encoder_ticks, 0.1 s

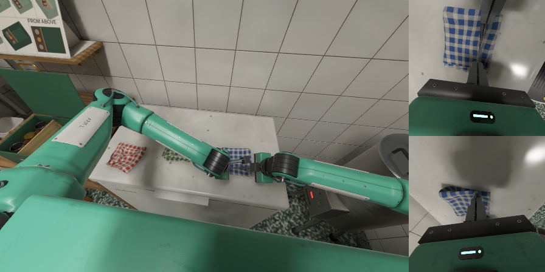R joints 55 53 -89 127 -141 60 163, 459 -143 35, 35 31 -89, -91 -10 -39, 2. L joints 77 18 -112 118 -143 69 27, 453 -40 38, 40 -23 -88, -91 -7 -40, 2. Torso joints 720. Base. Head 9 52. Camera 130 10 655, 61 9 -79, 15 -99 0
2674,2649,1039,3496,440,2732,3907,2,2923,2249,771,3387,417,2834,2353,2,720,0,0,2048,2146,2635

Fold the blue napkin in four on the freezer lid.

2646,2652,1053,3500,413,2738,3910,3,2916,2244,763,3388,406,2843,2360,3,720,0,0,2048,2146,2635
